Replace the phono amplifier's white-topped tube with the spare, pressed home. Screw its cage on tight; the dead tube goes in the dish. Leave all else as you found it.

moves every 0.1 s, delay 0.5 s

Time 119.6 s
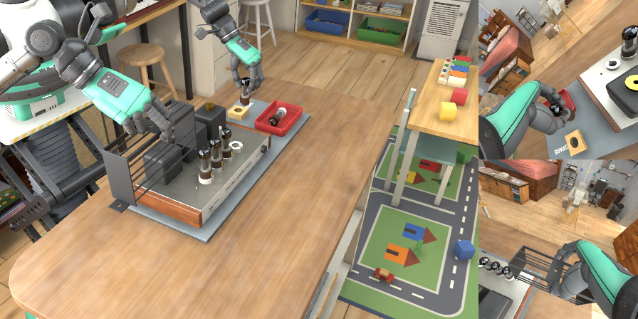C537 R458608414517593532587500451050t514514624i524579625m506579625r490543556l478542551e356605389 L503645524500600500413500549021t515472624i524437626m506435625r490457556l478458551e439597610

L490497458
L493497470
L495499484
hold
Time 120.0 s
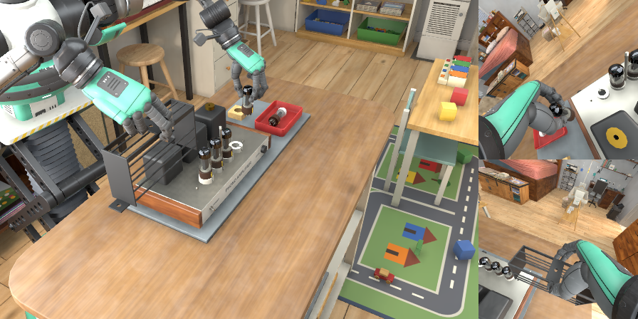C537 R458608414517593532587500451050t514514624i524579625m506579625r490543556l478542551e356605389 L502641502500600501413500549021t515472624i524437626m506435625r490457556l478458551e456594596

hold
hold
hold
hold
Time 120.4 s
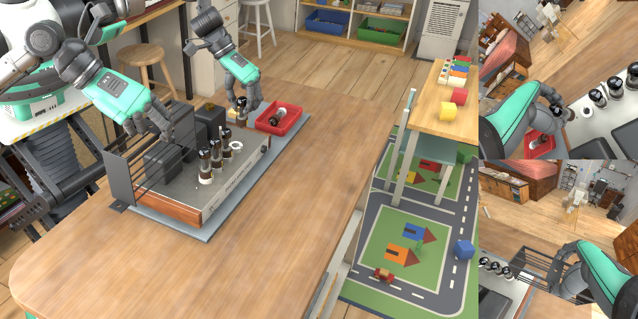C537 R458608414517593532587500451050t514514624i524579625m506579625r490543556l478542551e356605389 L499641489500600501413500549021t515472624i524437626m506435625r490457556l478458551e464591586

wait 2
L496500493
L492502486t502486497m500507497
L491506482
L493511485
